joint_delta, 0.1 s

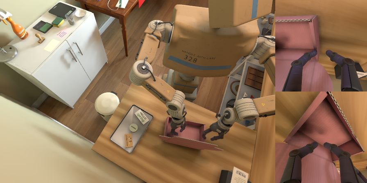R joints 97 11 -106 86 -55 -4 32, 471 -39 839, 24 30 -92, -69 72 5, 15, tips 0 -17 145, 0 15 145. L joints 98 18 -104 96 -69 -14 78, 472 132 846, 34 -8 -94, 1 100 -8, 25, tips 0 22 146, 0 -20 147. Torso joints 442. Base. Camera 671 -244 1723, -42 -10 -90, -21 98 -1

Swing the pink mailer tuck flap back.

R532621528605525524525506t500498501i500504501 L490491491486504493496510t500500500i500491504 T503
